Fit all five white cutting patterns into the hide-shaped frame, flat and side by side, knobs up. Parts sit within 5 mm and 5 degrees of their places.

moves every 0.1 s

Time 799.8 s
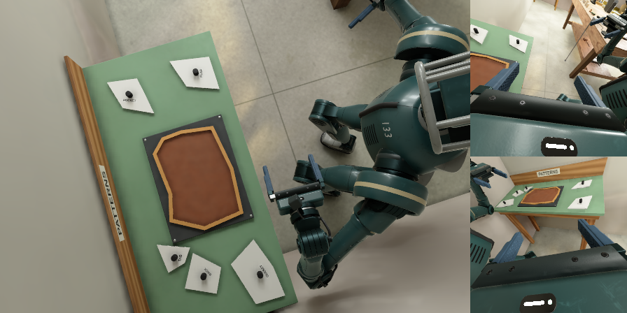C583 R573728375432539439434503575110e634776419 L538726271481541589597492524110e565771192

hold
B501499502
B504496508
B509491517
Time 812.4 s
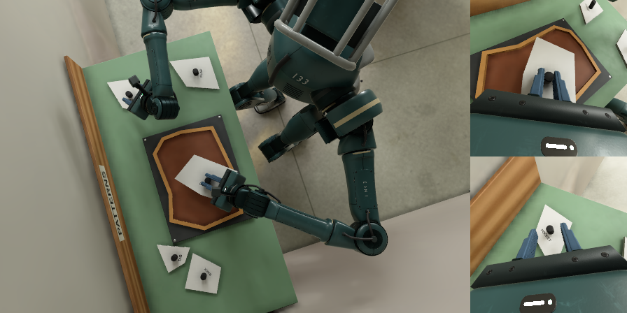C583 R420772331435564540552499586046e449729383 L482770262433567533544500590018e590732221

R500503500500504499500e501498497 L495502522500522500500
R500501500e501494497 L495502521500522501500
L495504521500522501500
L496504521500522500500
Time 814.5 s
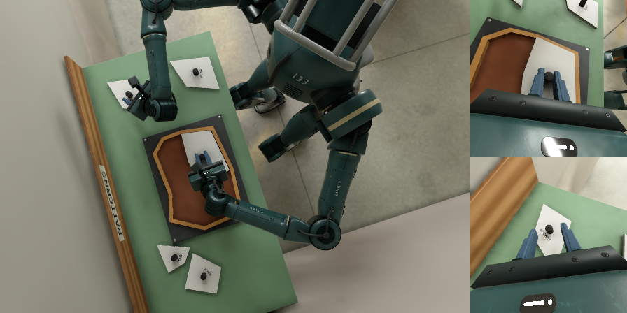C583 R420773331437565542555499584046e450727382 L478780282475567570594500534018e564741224

L501504502
L501502501
L501501500
L500501500
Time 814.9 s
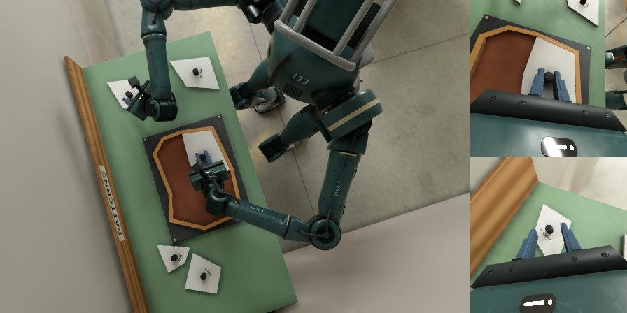C583 R420773331437565542555499584046e450727382 L478782283475567570594500534018e564742224

Le499497500
hold
hold
R496505502499501501500e500497501 L500501500500500500528
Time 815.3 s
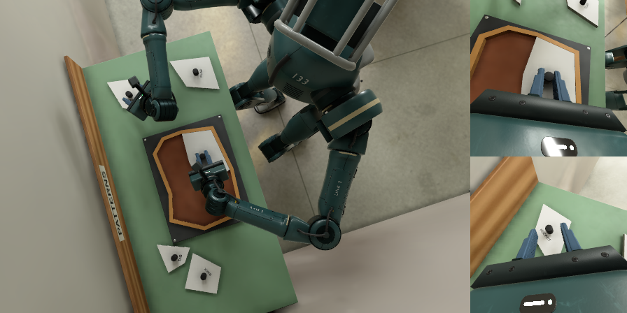C583 R420773331437565542555499584046e450727382 L478782283475567570594500534018e564741224

R492511504e500495503
R489516505e500495503
R488519506500500501500e500496502
R490518505e501494500
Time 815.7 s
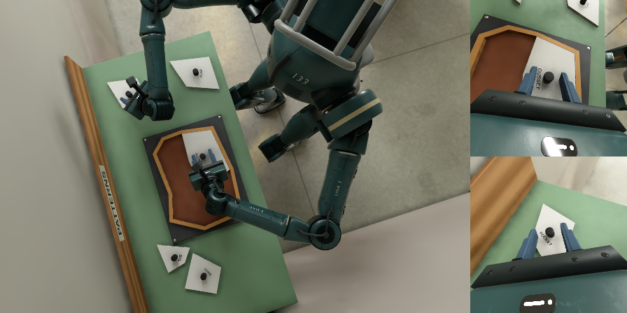C583 R416779333436564542555500583046e450725383 L478782283475567570594500534046e564741224

R494516503499500500500e501496498
R496512501e501498497
R498509502e500501499
hold
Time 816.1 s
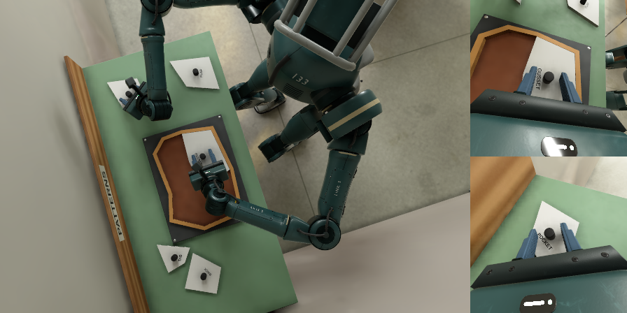C583 R414785334436565542556501583046e450724382 L478783283475567570594500534046e564741224

hold
R500500500
R500500500500500500460
R500500500500500500460
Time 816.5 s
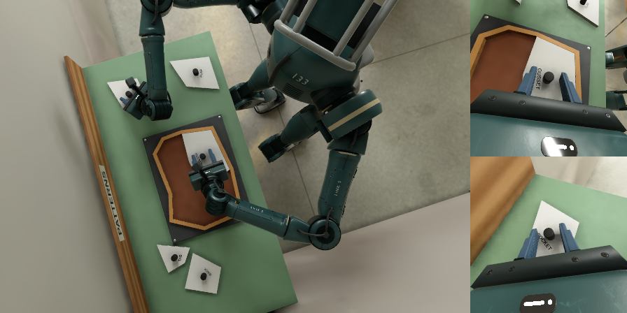C583 R414785334436565542555501583037e450724382 L478782283475567570594500534046e564741224

R500500500500500500460
R500500500500500500467
hold
hold
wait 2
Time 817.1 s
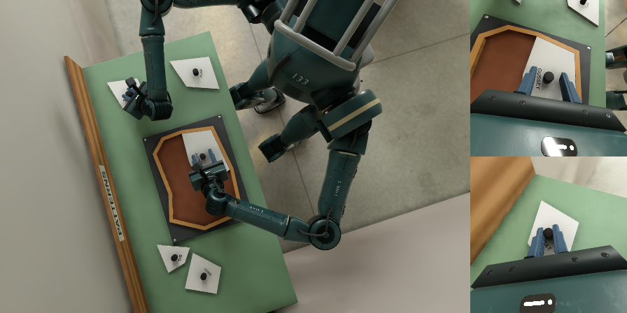C583 R414785334436565542555501583017e450724382 L478782283475567570594500534046e564741224

R500491499500499500500 L500490500
R501481498500497500500 L500480499500499500500
R503477495500492500500 L500474494499494500500
R505479491500487500500 L499475488500487500500
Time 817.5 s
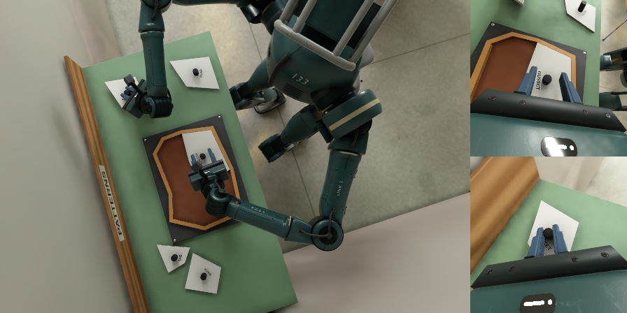C583 R414779333434565538550500586017e450721384 L478776282472568568593500538046e565738224

R507482487500482501500 L498480483500482501500
R507487486500480501500 L499487480500480501500
R507491486500480500500 L499491479500479500500
R507493486500480500500 L498494479501479500500
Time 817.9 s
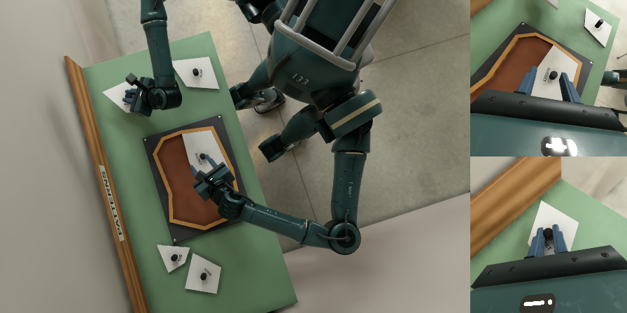C583 R417773328426565518524501597017e450716389 L477769274453567557578500563046e575734222

R508494485500479500500 L498496479500479500500e518491499
R509495485500479500500 L498497479500479500500e519489499
R509496485500479500500 L499498479500479501500
R509498485500480500500 L499499478500479501500
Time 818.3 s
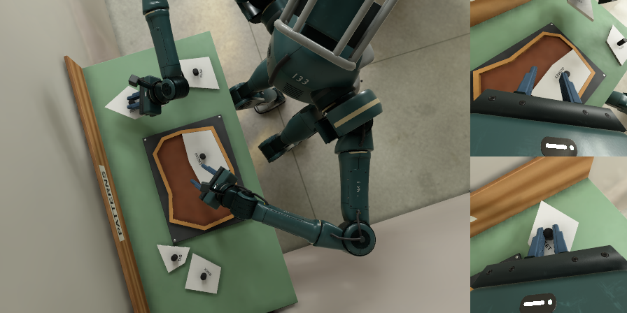C583 R421771321424565495493500600017e450715395 L476768265437567540554501584046e583730221

R509498485500480500500 L499499479500479500500
R509498485500479500500e501497513 L499499479500479500500
R509498485500479500500 L499500478500479500500
R509498484500480501500 L500500478501479500500
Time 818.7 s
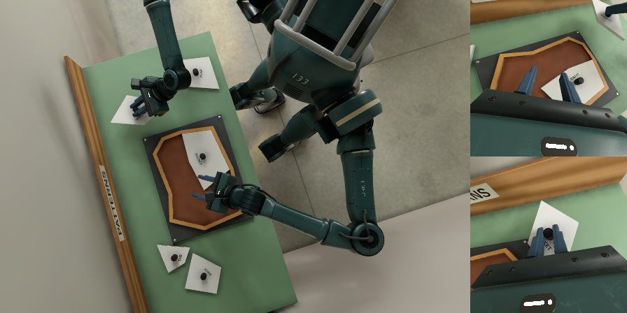C583 R425770315429565472463500593017e451714401 L476767255427566518526501597046e587728221

R510500484500480500500 L500500478501479500500
R510500484500479500500 L499500478500478500500
R510499485500479500500 L500500479500478500500
R511500484500479500500e501499509 L500500479500479500500
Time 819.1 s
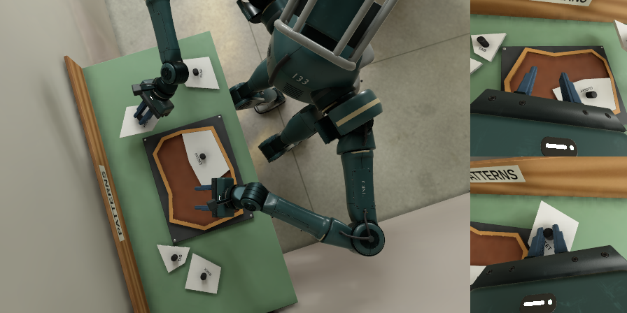C583 R429770308439565454439500580017e451715406 L476767247425566498498501600046e587729221

R511500484500480500500e501499507 L500500478500479500500
R511499484500480500500e501499505 L500500478500478500500
R511500484500480500500e501498503 L500500479500479500500
R511500484500479500500e501496500 L500500479499479501500
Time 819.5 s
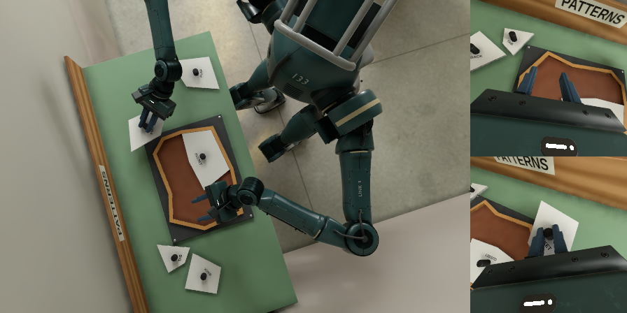C583 R434770300459565436416500554017e451715408 L476767236430566472463501593046e582728221

R512500484500479500500e501495497 L501501478500479500500
R513499483500479500500e501493494 L501500478500479500500
R513500483500479500500e501493490 L501500479500479500500
R512500483500479500500 L501500479500478500500
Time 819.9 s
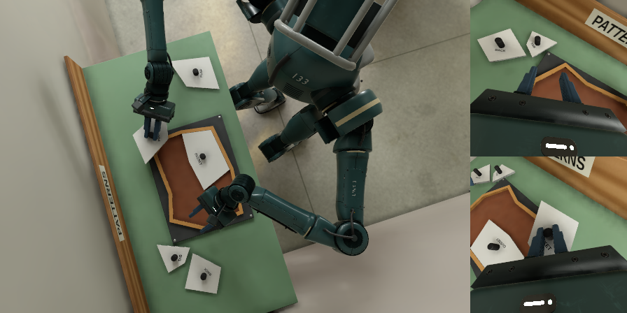C583 R440770293481566427403500526017e452712405 L476767227442565451436501577046e575728222

R512499483500480501500 L501500479499478500500e479497503
R513500483500480501500 L501500480499479500500e479495504
R514500483500479500500 L501500479500479500500
R514500483500478500500 L502501479500479500500
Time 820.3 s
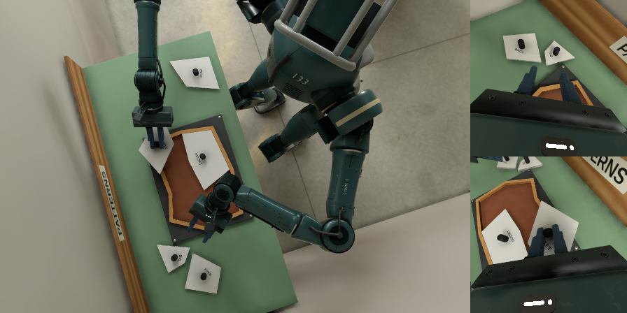C583 R445770286503566425400500496017e450719400 L476767218461565435415501552046e566726224

R515500483500478500500 L502501480500479500500
R515500482499479500500 L502501480499479500500
R514501482499479500500 L501501480499479500500
R514502482500479500500 L501501480500479500500
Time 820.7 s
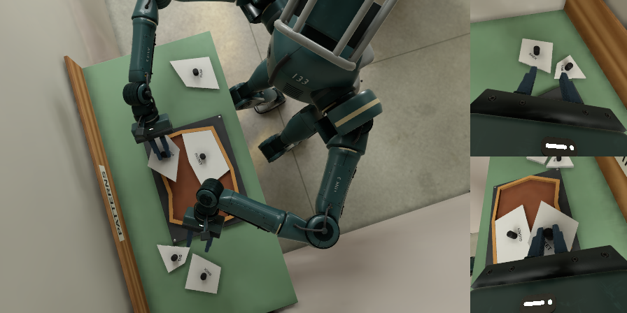C583 R451771278527565429406500465017e448730391 L477767209483564425403501523046e557727226

R515502481500479500500 L502502480500479500500
R515503480500480501500 L502502480500479500500
R515506480500480501500 L502502480499479500500
R515508480500480500500 L501502480499479500500
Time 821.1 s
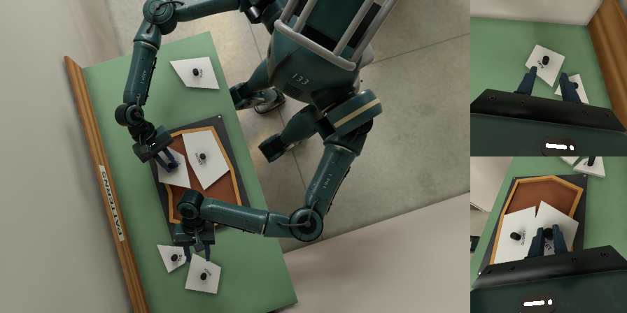C583 R457772269547566441422501438017e452736374 L477768200508564424400501491046e547728231

R513510482499483500500 L502504481499479500500
R511512486499487500500 L502505481500480501500
R507513491500492501500 L501505484500482501500
R504512495500495501500 L501505487500486500500
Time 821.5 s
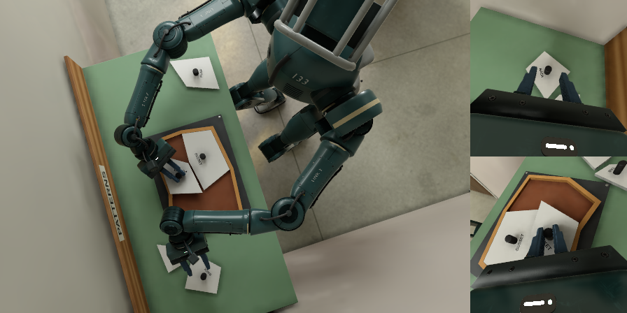C583 R462777263559565452436500423017e458740359 L478770192530564429408500462046e536731237

R501508498 L501506490499490500500
L501506493499493500500
R500501500 L500505497
L500503499500499500500
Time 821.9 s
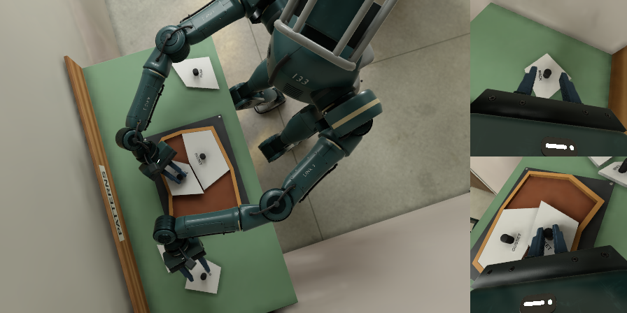C583 R463779262559566453438500422017e459741357 L478772189538564433413500451046e531733242

hold
hold
L500500500
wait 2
R501501500501500499500
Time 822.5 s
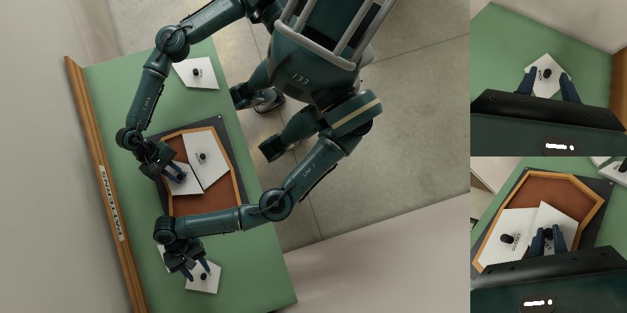C583 R463779262559566453438500422017e459741357 L478773189538564433413500451046e531733242

R501503500
R501506500501499500500
R500507501
R498506504
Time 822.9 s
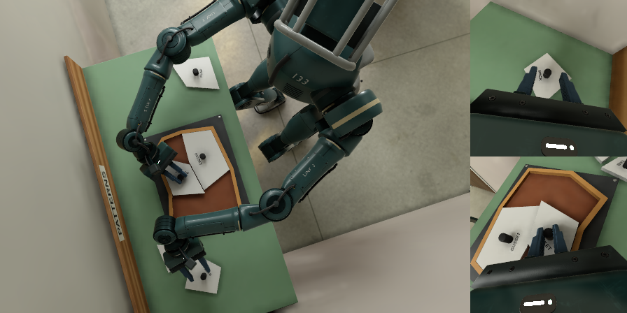C583 R463781262560566455439501421017e460742356 L478773189538564433413500451046e531733242

R496504508500499500500
R497503506
R499502502
hold
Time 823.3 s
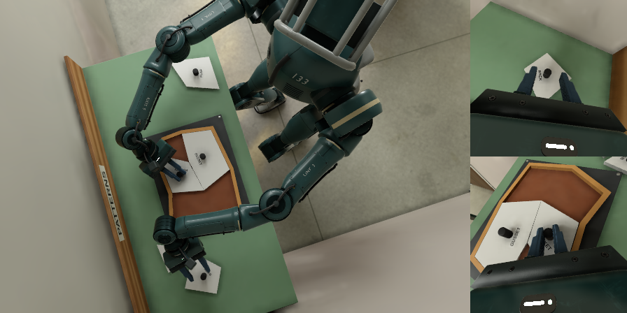C583 R462783265560566455439501421017e459743358 L478773189538564433413500451046e531733242

hold
R500501500500500499529 L503508494500499500500
L506516488
L507521487
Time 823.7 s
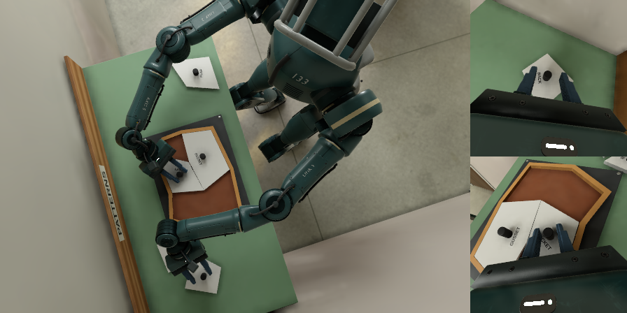C583 R462783265561565455439502421030e459743358 L479776186538564433413500450046e531735242

L506522489500500501500
R500499500 L503518493
L502512496
L501506498
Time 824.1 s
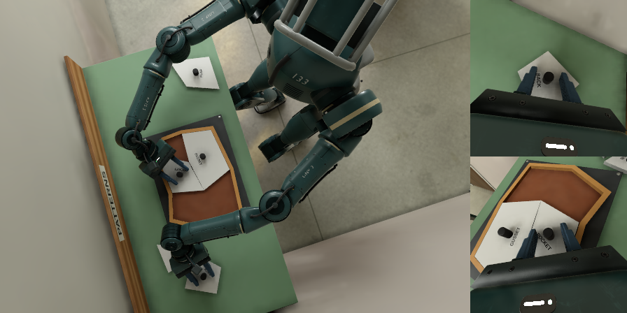C583 R462783265561565455439502421046e459743358 L481784183538564433413499450046e532739242

hold
hold
L500500500500500500460
L500500500500499500460
L500500500500499500460
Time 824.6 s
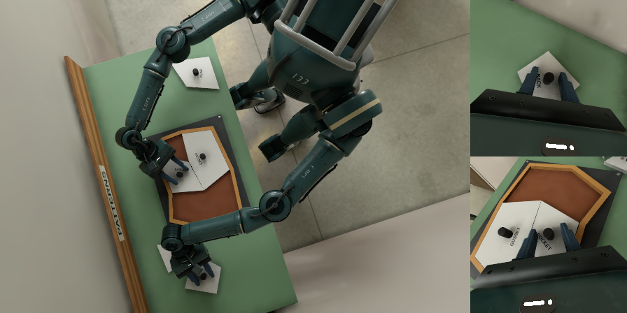C583 R462783265561565455439502421046e459743358 L481784183538564433413499450037e532739242

L499500501500500500463
hold
hold
hold
hold
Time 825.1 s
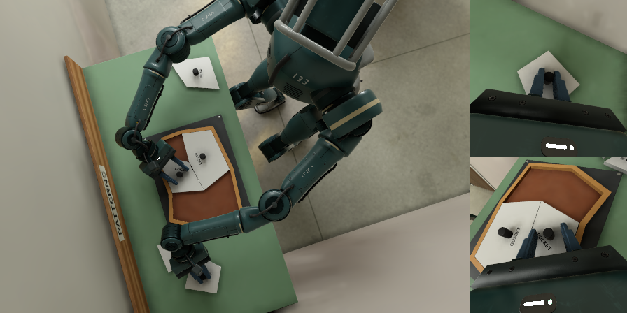C583 R462783265561565455439502421046e459743358 L481784183538564433413499450018e531739242

R500491500 L500490500500501500500
R500482501 L500480501500502500500
R501473509500501501500 L499475504500507500500
R502470519 L497476508500513500500
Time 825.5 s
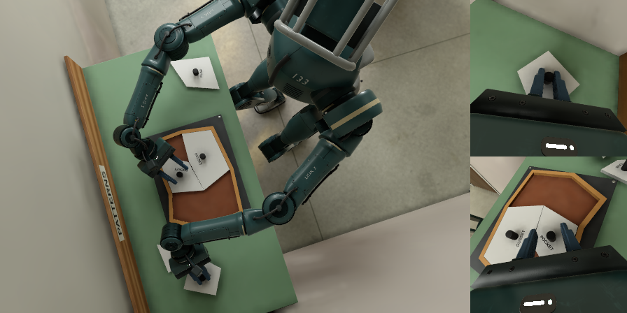C583 R462776266560566455439501421046e457739360 L481778184535564431411499454018e535735239

R502474533500503501500 L496480511500517500500
R503483544500504500500e478487557 L496486512500518500500
R503491550500504500500e482492560 L495491512500519499500
R504496551501504500500e489496559 L495493512500520499500
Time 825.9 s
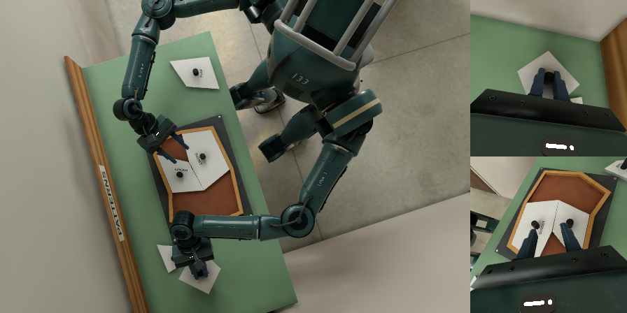C583 R463768283557566452435501424046e449734383 L479771189516564425402500480018e545731231

R504499551501504500500e494498557 L495495513500520500500
R504500552500504501500e499496558 L496496513500519500500
R504500552500503501500 L496497512500519500500e523495491
R503500552501503500500 L495498512500519500500e523494492
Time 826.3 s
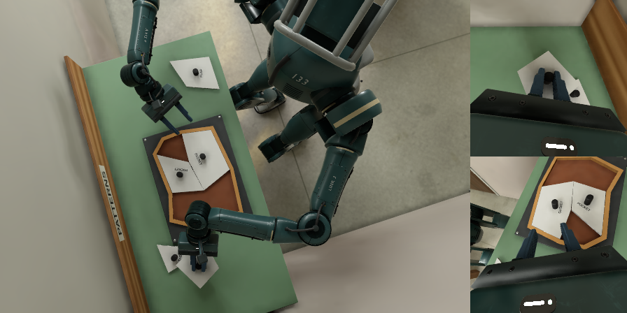C583 R465768305553567448430500429046e449733408 L477770194493564423400500509018e555729227

R503500551501504500500 L495498513500519500500e521496493
R504501552501504500500 L495500513500520500500e520498494
R504500552501504500500 L496499513500520500500e522499494
R503501552501503501500 L496500513500519500500
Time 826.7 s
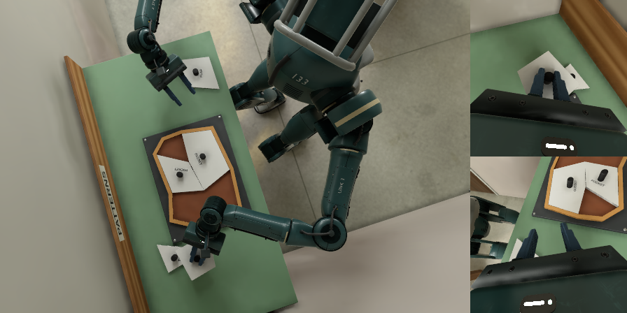C583 R467768328549568445425500433046e456733431 L475769200471564428407501538018e565728224

R503503551501503501500 L495499513500519500500
R503505550501504500500 L496500513500520500500
R503506544500503500500 L496499514500520500500
R503508535500502500500 L496500514500519500500
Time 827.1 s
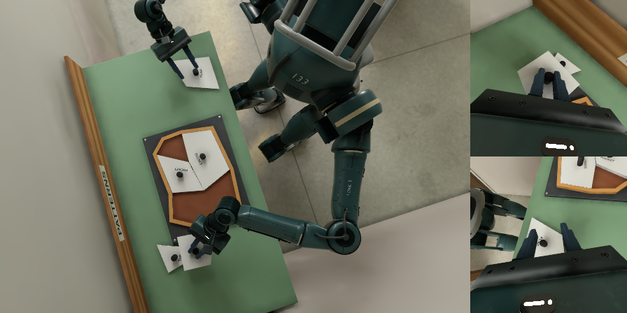C583 R469769348545568443422500438046e469734451 L474769206451564440423501563018e573728222

R501509523501501500500 L495500513500519500500
R500509515501501500500 L496500513500520500500
R500507507 L496500513500520500500
R500505503 L496500514500519500500
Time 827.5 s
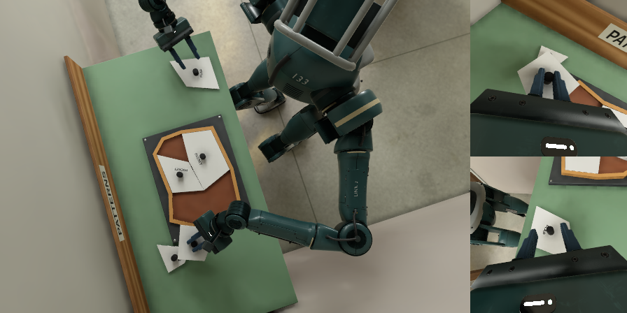C583 R469773356544568442421500439046e475735456 L472769212436564457444501583018e580730221

L496500514500519500500e512497500
L497500514500519500500
L497499514500520500500
L497500513500519500500
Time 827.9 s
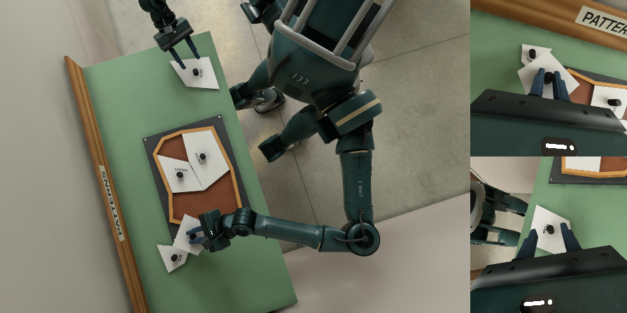C583 R469773356544568442421500439046e475735457 L470769218427564477471501596018e585729221

L497500514500519500500
L497500515500520500500
L497500514500520500500
L497500513499520500500
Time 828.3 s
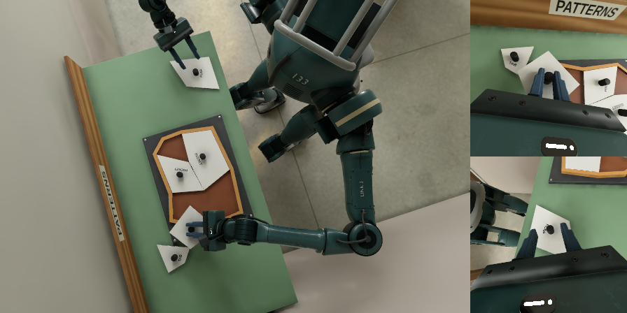C583 R469773356544568442421500439046e475735456 L469769224423564499499500600018e586730221

L497500514499520500500
L497501515500519499500
L498502515500519499500
L498502515500520500500
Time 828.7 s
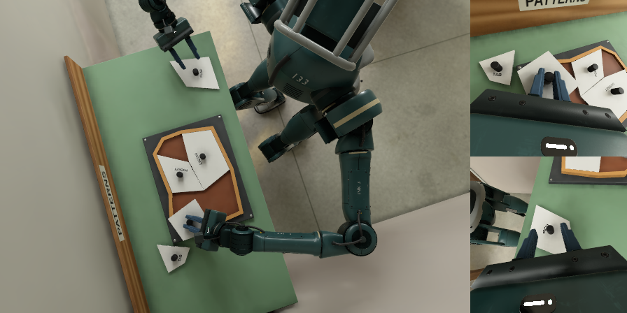C583 R469773356544568442421500439046e475735456 L468770230427565521528500596018e583732221

L498503514500520500500
L497505514500520500500
L498506514499520500500
L498507514499519500500
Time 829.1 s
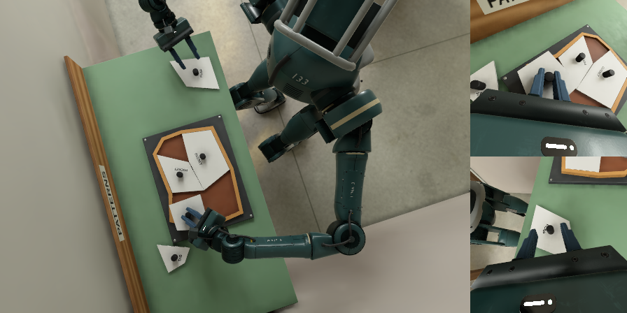C583 R469773356544569442421500439046e475735456 L467772236437565542555500583018e577736222

L498509512500516500500
L499511509500513500500
L500512506500509500500e491504502
L500511504500505500500e493502501
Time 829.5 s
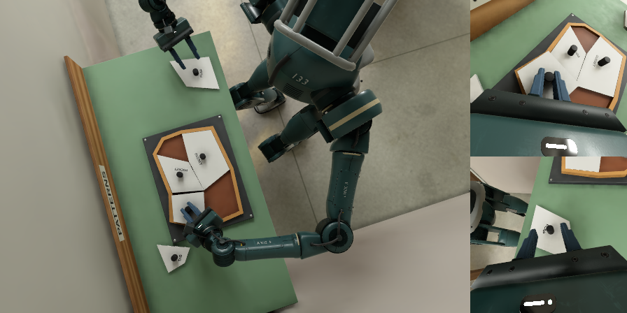C583 R469773356544568442421500439046e475734456 L466776241446565554571500571018e570739223

L500508502500502500500
L500504500
hold
L500500500
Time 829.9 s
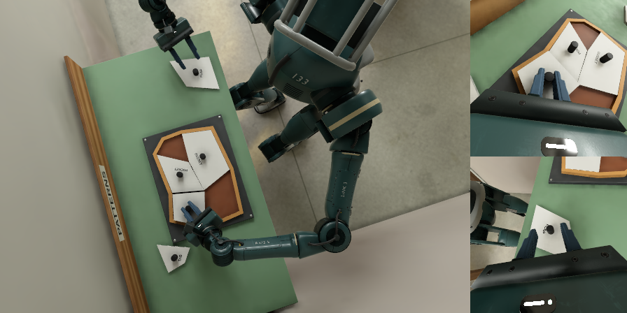C583 R469773356544568442421500439046e475735456 L466778241447565555572500569018e570739223

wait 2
L501502501500501499500
L501505502500502499500
L501508502
L500508501
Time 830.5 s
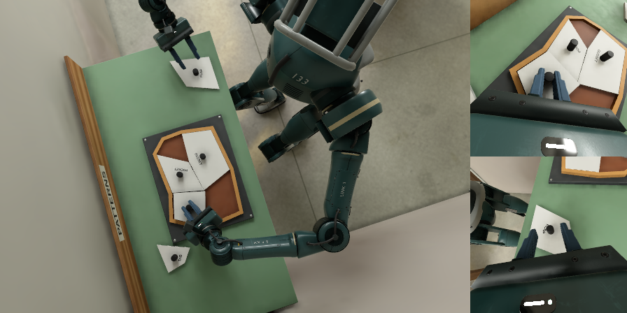C583 R469773356544568442421500439046e475735456 L467780242449565556573500568018e569740223

L497506500
L495504500
L496503500
hold
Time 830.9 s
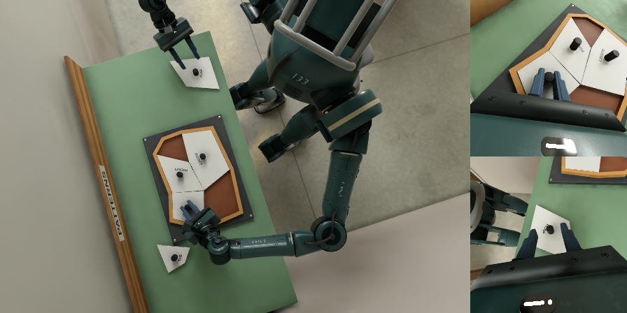C583 R469773356544568442421500439046e475735456 L465782242449565556573500568018e567741223

hold
R504509495 L500501500500500500528
R508518491500500499500
R509523490 L500501500
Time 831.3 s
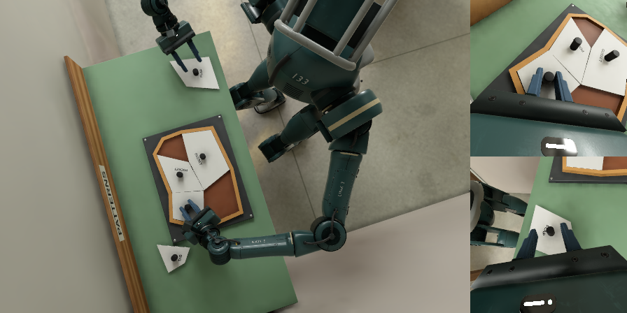C583 R471776355545568442421500439046e474735456 L465783242449565556573499568024e567741223

R507524491499500499500
R505519494
R502513496
R501506498
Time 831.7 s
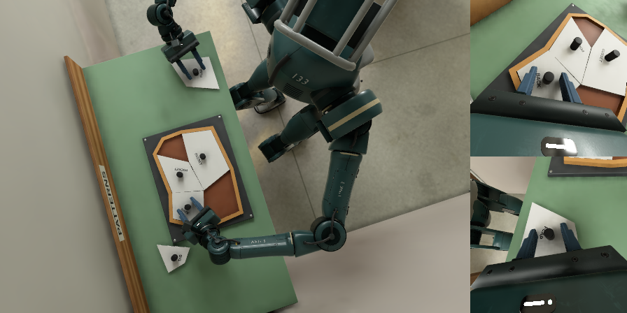C583 R473785351546567442421501439046e472737454 L465783242449565556573500568046e567741223

R500502500
hold
R500500500500500500460
R500500500500500500460
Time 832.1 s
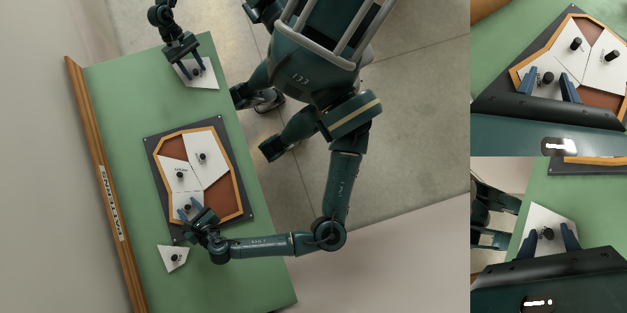C583 R473786351546567442421501439046e472737454 L465783242449565556573500568046e567741223

R500500500500500500460
R500500500500500500463
hold
hold
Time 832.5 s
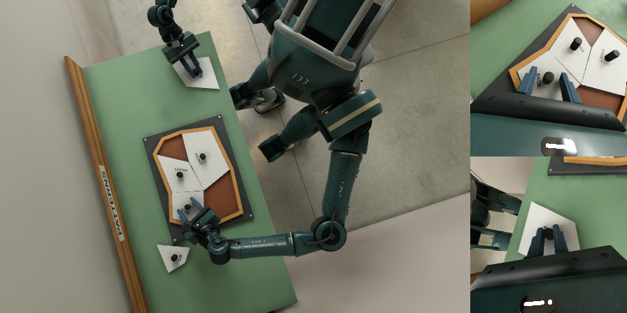C583 R473786351546567442421501439018e472737454 L465783242449565556573500568046e567741223

hold
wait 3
R500490499 L500491500
R501480496500501500500 L500481498500499500500
R503473486500504500500 L502472493500495500500
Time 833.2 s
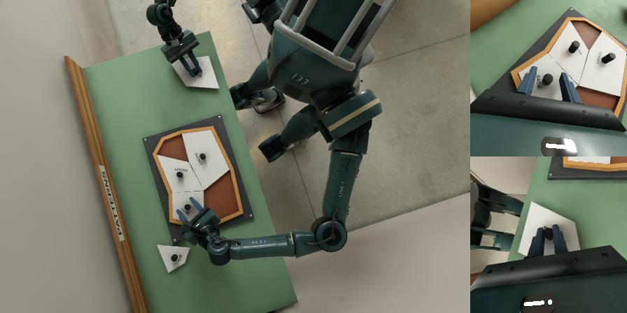C583 R473782350545567441420501439017e472737454 L465779242448565555573500568046e568740223

R505471473500507500500 L503469487500490500500
R507476459500512500500 L504473481500485500500
R509484449500515500500 L504481479500482500500
R510491445500517500500e472488461 L505487477500481500500e512495498
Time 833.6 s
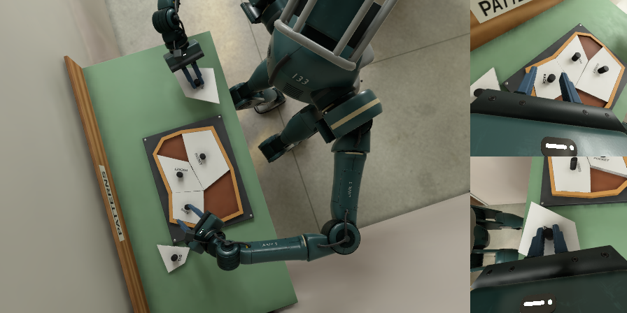C583 R476772334535568436412501453017e464735444 L467768234438565544557500582046e575734222

R509495443500519500500 L505491476500481500500e519491499
R509498444499519500500 L506495476500481501500e518489499
R510500445499520500500 L506496477500482501500
R509500447500520500500 L506497477500482500500
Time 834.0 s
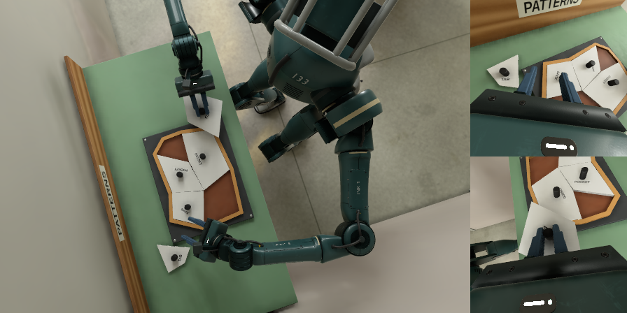C583 R480771310516568429402501479017e452728422 L469765224428565525532500595046e583731221

R509499448500520500500 L506498476500481500500
R508500449499520500500 L506499476500481500500
R508500450499521500500 L506500477500481500500
R507500453499521500500 L506500477500481500500
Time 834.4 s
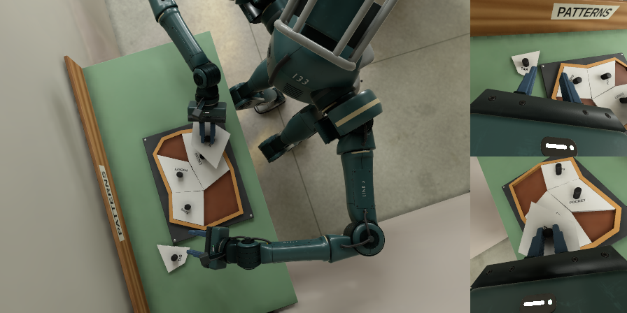C583 R484771288495568427400501508017e448728393 L471764214424565503504500600046e588729221

R507500455500521501500 L506500477500481500500
R506501456500520501500e517500437 L506500476500481500500
R507502457500520500500e523499439 L506500477500481500500
R506503459500520500500e528501442 L507500477500481500500
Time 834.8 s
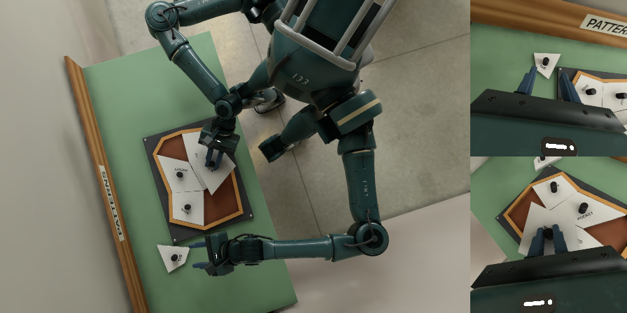C583 R487771269473568432407500537017e455729365 L474764204426565482476500597046e589728222

R506504460500520500500e531504447 L507500477500481500500
R506507461500520500500e536506449 L507501477500481500500
R506510463500520500500e538506455 L506500477500481500500
R505512469500517501500 L506499477500480500500
